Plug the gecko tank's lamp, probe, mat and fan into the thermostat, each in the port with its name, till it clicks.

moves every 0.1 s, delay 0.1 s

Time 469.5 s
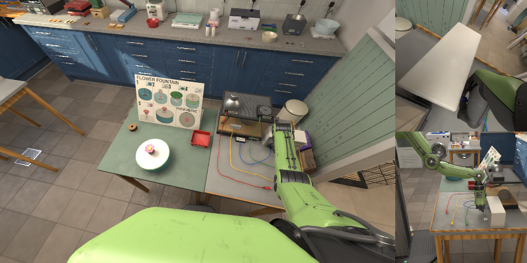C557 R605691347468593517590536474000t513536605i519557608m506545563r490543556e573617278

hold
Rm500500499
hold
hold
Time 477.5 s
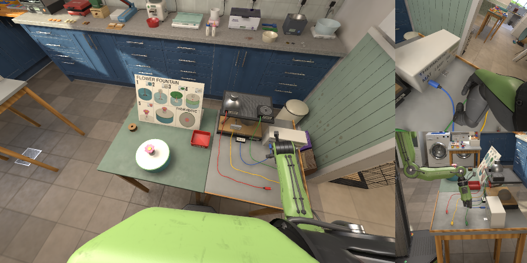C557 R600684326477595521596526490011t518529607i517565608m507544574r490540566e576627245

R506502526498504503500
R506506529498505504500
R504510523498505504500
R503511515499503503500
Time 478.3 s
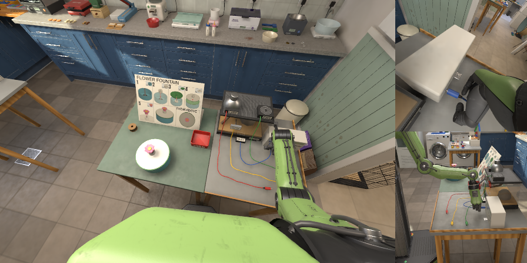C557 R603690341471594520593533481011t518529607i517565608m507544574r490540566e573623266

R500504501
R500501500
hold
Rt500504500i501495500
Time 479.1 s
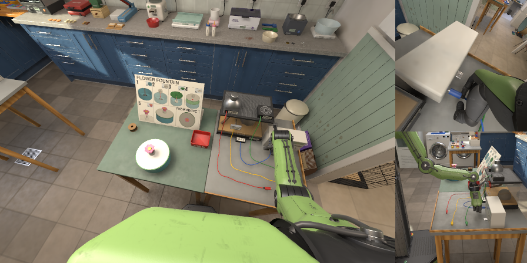C557 R603693341470593520592533481005t518532607i518560608m507544574r490540566e573623267

Rt500502500i500495500
Rt500503500i501495500
Rt500503500i501495500
Rt500503500
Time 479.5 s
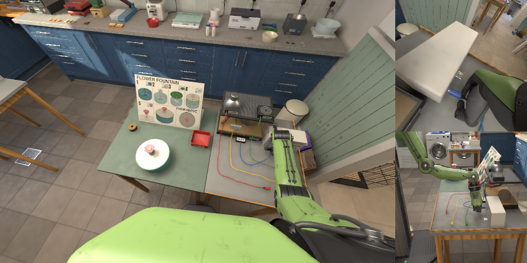C557 R603693341471593520592533481000t518535607i519555608m507544574r490540566e573623267

Rt500503500
Rt500504499
Rt500501499i500498499
Rt501504497i501495497m500500498r500500498
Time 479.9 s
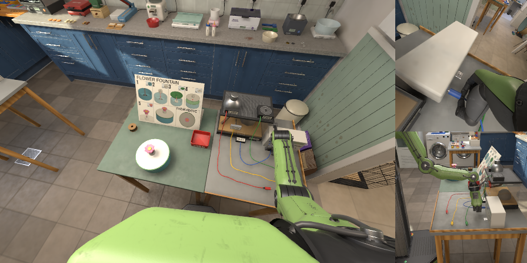C557 R603693341471593520592533481000t518538607i519552608m507544574r490540566e573623267

Ri501494496m500500497r500500497
Rt501505498m500500497
Rt500505498i500495498m500500497r500500497
Rm500500497r500500497
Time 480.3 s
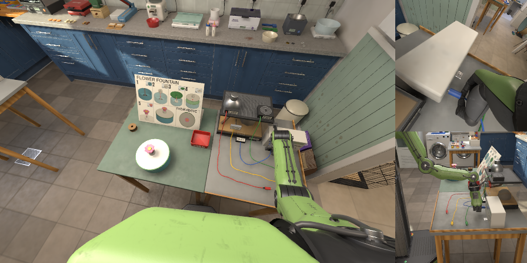C557 R603693341471593520592533481000t518539606i520549607m507544571r490540563e573623267

R500499501i501495497m500500497
R501499501t501506497i501494496m500500497r500500497
R502498503i501495496m500500497
R502498504m500500497r500501497
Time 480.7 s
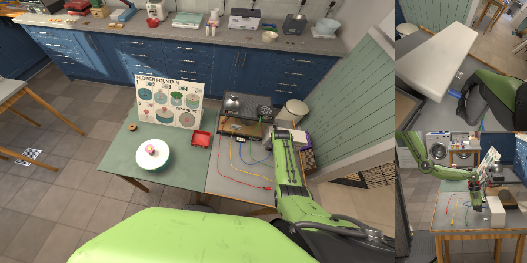C557 R604693342471594520592533481000t517539606i521549607m507544567r490540559e573623267

R501498506t501507497i499494496m500500497
R501498506t502508496i501493495m500500497r500501498
R501498507501500500500t502509495i500492494m500501498r500501499
R501498508t503510495i501491494r500501499
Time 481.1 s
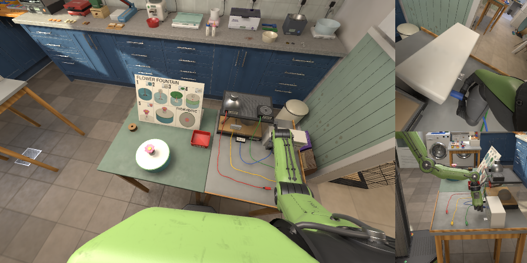C557 R604692343470593520592533481000t516540606i520549607m507544563r490541557e573622269

R501499507500500501500t503511494i502490493r500501499
R501499506t503512493i502489492r500501499
Rm500500501
R501500505
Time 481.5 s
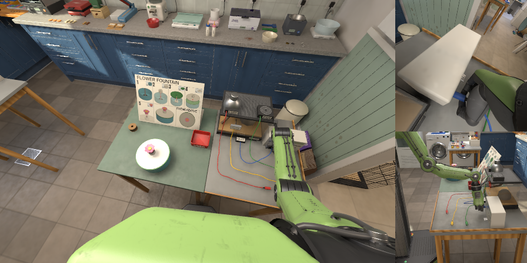C557 R604692345470593520592534481000t516540606i520549607m507545561r490543556e573621271

hold
hold
hold
R500499499
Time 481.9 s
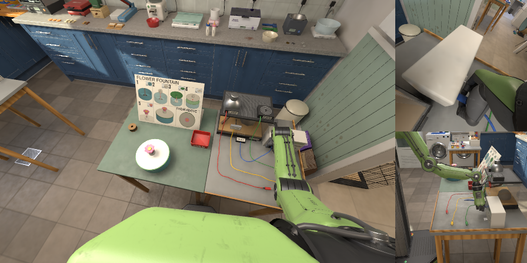C557 R604692346470593521592534481000t516540606i520549607m507545562r490543556e573620271

Rt503511494i502492494
hold
hold
Rt503511493i502491493
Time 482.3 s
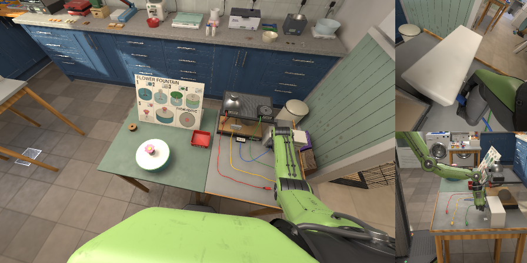C557 R604692346470593520592534481000t516540606i519549607m507545563r490543556e573620271

Rt502506496i501495496m500501498r500501498
Rt502501499i501500499
Rt501500499i500502499m500500499r500501500
Rt501495501i499508501m500500502r500498505
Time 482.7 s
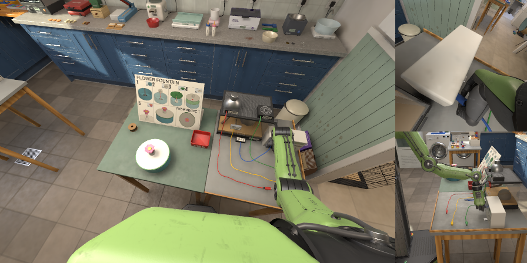C557 R604692346470593520592534481000t517539606i520550607m507546561r490544554e573620271

R499500499t500490502i498513501m500499508r500498507
R499499498t500489501i498513501m500498509r500497509
Rt500492500m499499507r500498507
R500499499499500500500t501497499m499500506r500499505
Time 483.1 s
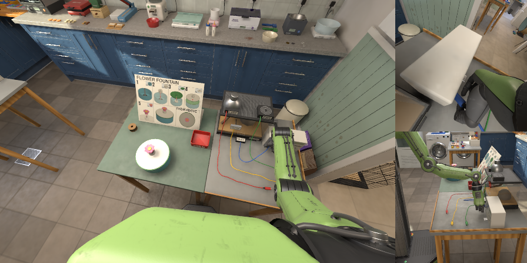C557 R604692345470593520592534481010t517529607i518564608m507544569r490541563e573621271

R500497499m500500505
R499493498t500501500i500499500
R499490493500500499500
R498488486501499497500
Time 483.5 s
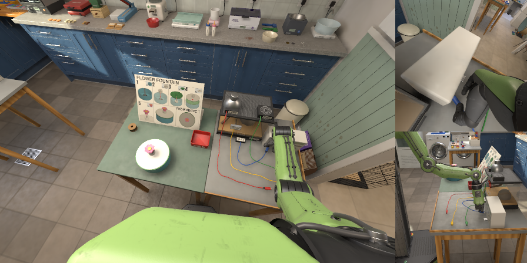C557 R604689344470593520592533481012t518528607i517566608m506544574r490540566e573621270

R496488478502497496500
R493490470502495496500
R491492469502495496500
R492495474502496497500
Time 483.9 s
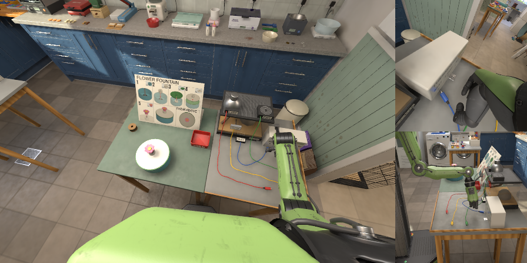C557 R602685334475595521595528486011t517529607i517565608m507544575r490540566e575625257

R494497483502498498500
R497499493501499499500
hold
hold
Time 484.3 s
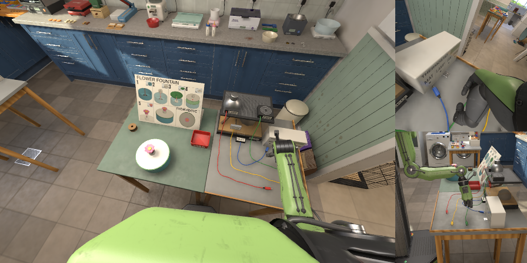C557 R601683328477595522596526490011t517529607i517565608m507544575r490540566e576627246

hold
hold
R500504507501505502500
R502509515502511504500
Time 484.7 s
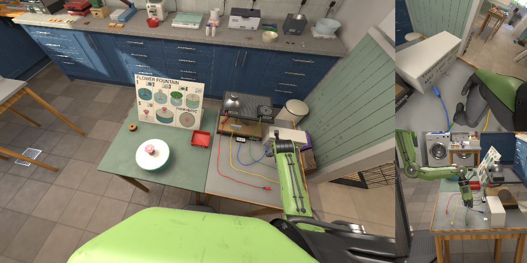C557 R601684328477595522596526489011t517529607i517565608m507544575r490540566e576627246

R503514524503516505500
R503517528503519506500
R503517527503518506500
R502516522503514505500
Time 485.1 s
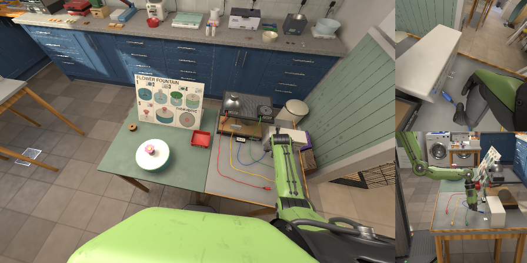C557 R602690339475591532588535468011t517529607i517565608m507544575r490540566e573626258

R503514513502509503500
R503512507501504502500
R502510503
R501508502t500504500i500495500
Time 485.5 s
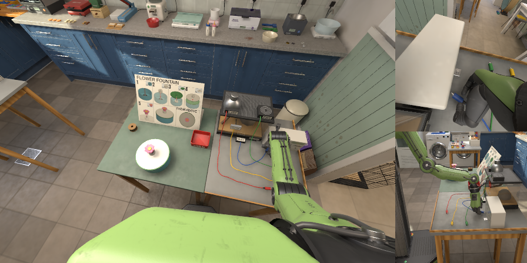C557 R603696345475590537582540459011t517529607i517565608m507544575r490540566e571622269

R501505501
R501504500t500504500i501495500
R500504499500500500500i500496500
R499505500t500502500i500498500
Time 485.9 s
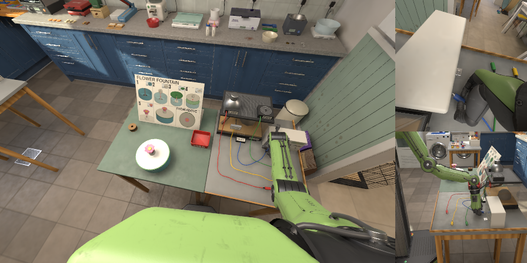C557 R603698345475589537582540459004t517533607i518559608m507544575r490540566e571622271

Rt500502500
Rt500499499
Rt501502498i501497499m500500498r500500499
Rm500500497r500500497
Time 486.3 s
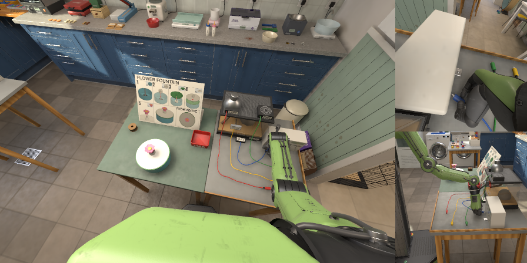C557 R604698345475589537582540459002t517533606i518557607m507544575r490540566e572622271

Rt500503498i500497499m500500497
R497503498t500504498m500500497r500500497
R497503495498501501500m500500497r500501498
R497503490497502501500r500501498
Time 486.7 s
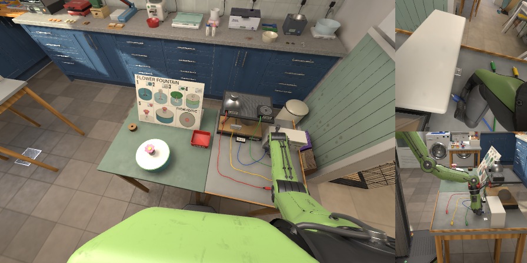C557 R603698345475589537582540459001t518534606i519556606m507544571r490540563e571622270

R497502486497503500500m500500498
R497502482497505500500
R498501481496507500500
R498499481496508500500
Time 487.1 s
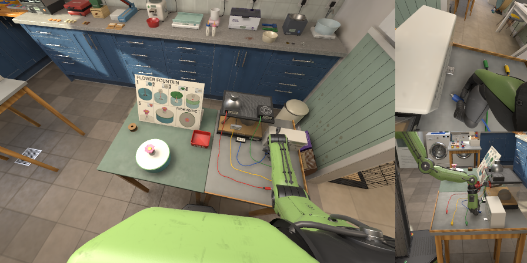C557 R602698339477591535579539453001t519534606i519556607m507544568r490541561e571623266

R498497483496508500500r500500499
R499495486496507500500t499503500
R500494490497506500500t499500502i499503502m500500502r500499505
R500497495498503500500
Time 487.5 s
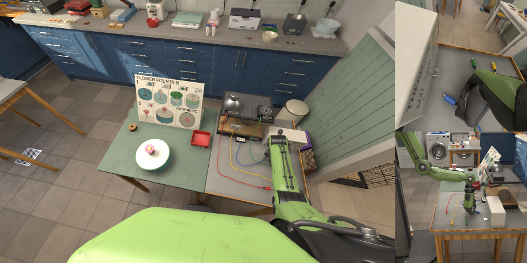C557 R602696332481593533573536442000t518537605i519554606m507544568r490541560e571625262

R500499498499501500500
Ri500501500m500500502
hold
Rm499500502
Rm499500502
Rm500500502
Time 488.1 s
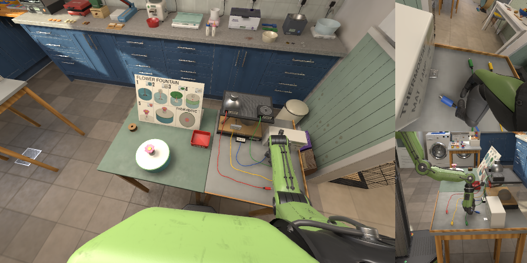C557 R602696331481593532572535440000t517536607i519558608m506544572r490540566e572625262

Rm500500502
R500499501t500496500i499504500
R499491503499501500500t500492502i499507500
R499481505498502500500t500493501
R499470507497502500500t500496500
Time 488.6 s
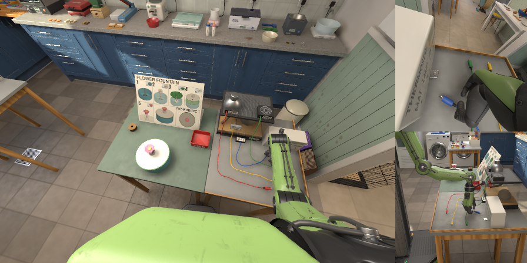C557 R602693332482593531572534439007t517531608i518563608m506544574r490540566e572625262

R498462508495503500500t500499499
R498458508495503501500
R498460507496503501500
R498467506497503500500
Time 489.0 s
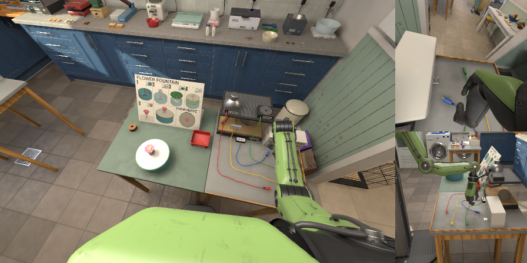C557 R601677335482595526569531434010t517529607i518565608m506544574r490540566e573622267

R498476504498502500500
R498487502
hold
hold
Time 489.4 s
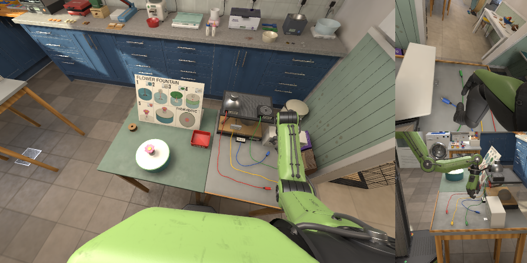C557 R600668336483595524567530432010t517529607i518565608m506544574r490540566e574620270

hold
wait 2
R500504500e500504501
R500512500e500512501
R500519500e500519501
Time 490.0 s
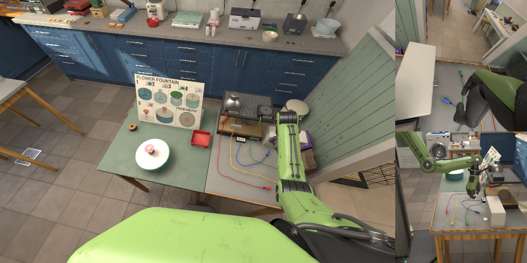C557 R600669336483595524567530432010t517529607i518565608m506544574r490540566e574620270

R500525500e499522501
R500527500e499522500
R499525500e499521501
R499520500500500500500e500520501
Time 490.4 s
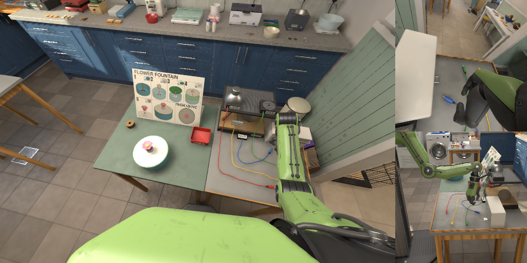C557 R600670336482595524567530432010t517529607i518565608m506544574r490540566e574619270

R500518500e500520501
R500519501e500520501
R500519500e500520501
R500514500e501519501
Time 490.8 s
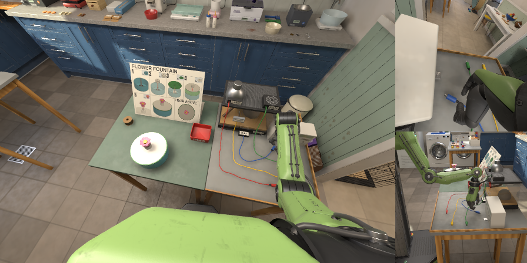C557 R600670336482595524567530432010t517529607i518565608m506544574r490540566e574619270

R500506500e501511500
Re500503501
hold
hold
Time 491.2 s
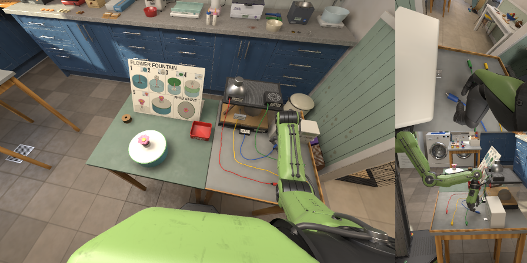C557 R600668336482595524567530432010t517529607i518565608m506544574r490540566e574620270

hold
R501504501
R501507502
R502510502
R502512503
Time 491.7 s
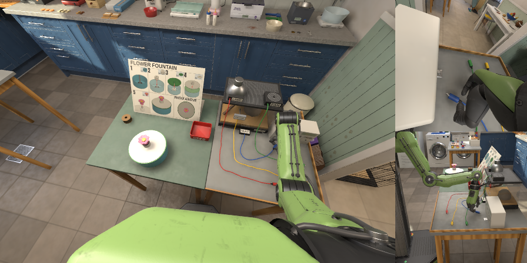C557 R601670337482595524567530432010t517529607i518565608m506544574r490540566e574620271

R502512502501500500500
R501509502t500505500i500496500
R501506501500500500500i500495500
R500503500i501495500
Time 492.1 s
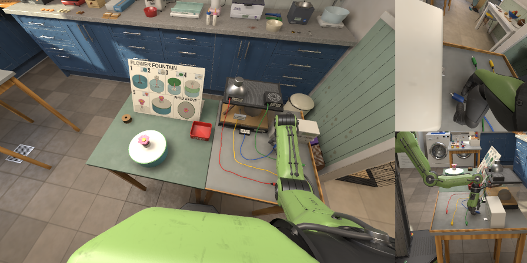C557 R602675338482595525567531432009t517530607i518564608m506544574r490540566e574620271

R500504500i501495500
Ri501495500
R499504501t500499499i500498500
Rt501501498i500498498
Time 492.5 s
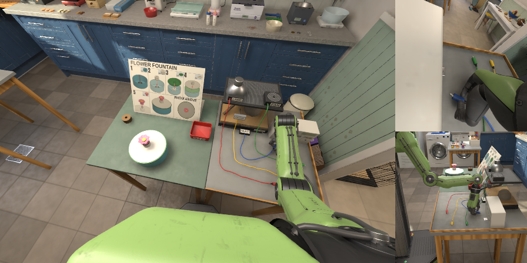C557 R602675338482595525567531432002t517534607i519558608m506544574r490540566e574620272

Rt501505496i501495496m500500497r500500497
Rt501508496i501493496
Rm500500497r500500497
Rt500509495i501491496m500500497r500500497
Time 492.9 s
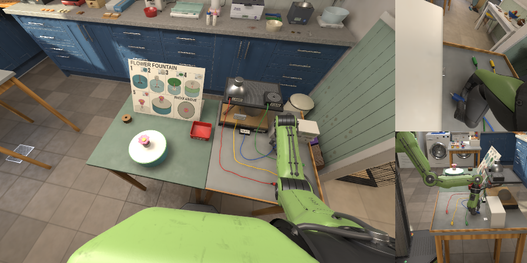C557 R602675338482595525567531432003t518533606i518558607m506544572r490540564e574620272

R500504499498503501500m500500497
R501504495496507501500m500500497r500500497
R502505490493510501500
R503505487492513500500m500500497r500501497
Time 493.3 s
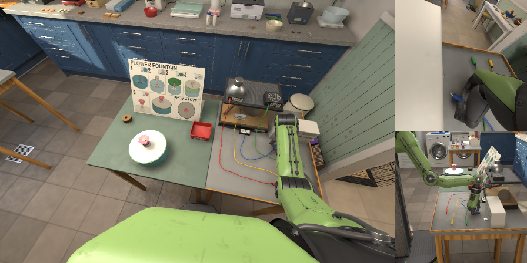C557 R603676337483596523564529428003t518533607i518557607m506544568r490540560e574619273

R505504486492515499500
R508505487492517498500
R510505488493518497500i501492497m500501497r500501498
R512505488494519495500
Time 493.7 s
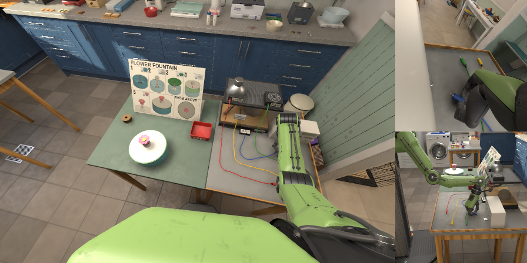C557 R605676332488598516547520414003t517533607i518557607m506544565r490541557e576617277

R513503490495520494500
R513503490495521494500
R513503492495522493500
R514503493495522493500
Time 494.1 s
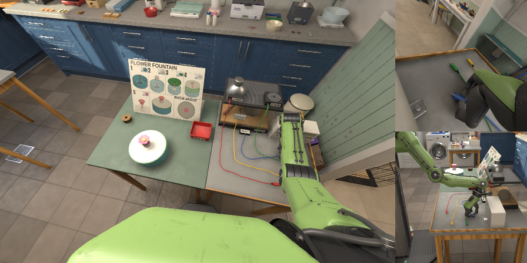C557 R611676328500599511521510403002t517534605i518558608m506545563r490542556e577613281

R512503494496519494500
R509503496497515495500
R505503497499509497500
Rt502507498i502491495r500501500
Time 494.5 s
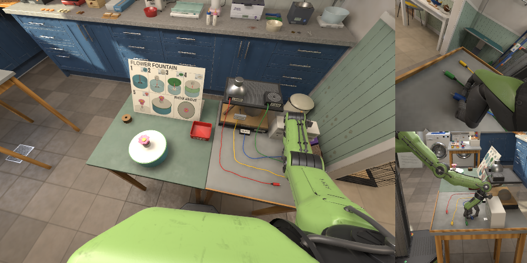C557 R616677325511599504494504400001t517535605i518558608m506545563r490542556e579605288

hold
hold
hold
hold
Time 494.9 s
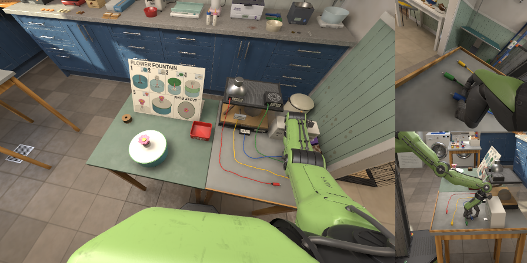C557 R616677325512599504492505400001t518535605i519557607m506545563r490543556e579605289

hold
hold
hold
hold
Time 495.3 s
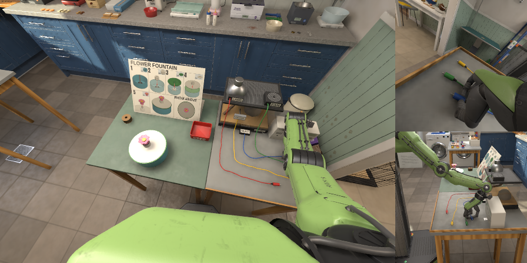C557 R616677325512599504492505400001t518535605i519557607m506545563r490543556e579605289

hold
R501500499
R501493499e500491500
R500485499e500482501
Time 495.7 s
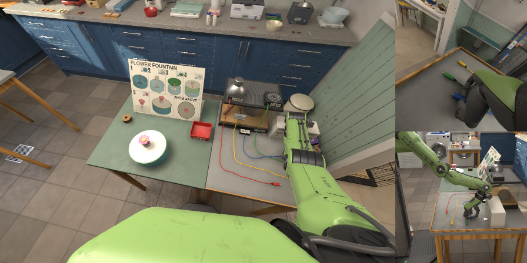C557 R616676325512599503492504400002t518534605i519557608m506545563r490543556e579605289

R500479499e500477501
R499480499e500480500
R499485499e500486500
Re500494500
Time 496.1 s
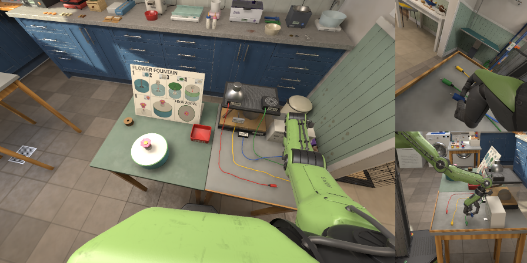C557 R616677325512599503492504400002t518534606i519557608m506545563r490543556e579605289

hold
hold
hold
hold
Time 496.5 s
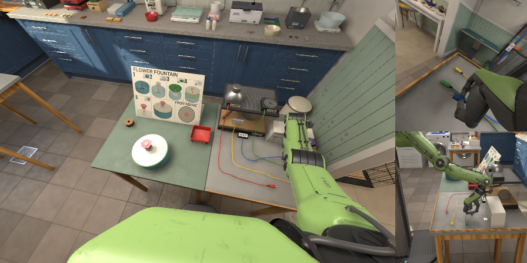C557 R616677325512599503492504400002t518534606i519557608m506545563r490543556e579605289

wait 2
R500502494499501498500
R499504487499502496500
R497506480499501493500
R495508476501500492500
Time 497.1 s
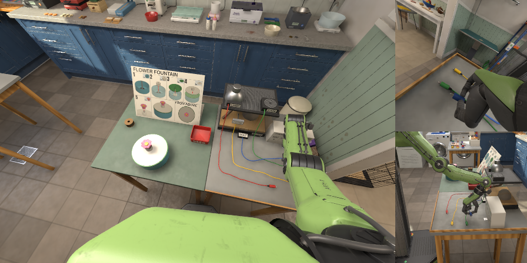C557 R616678322515599502491503400002t518534606i519557608m506545563r490543556e579608286

R495510477501499494500
R495511481501498496500
R497511488499499499500
R498511493497500502500
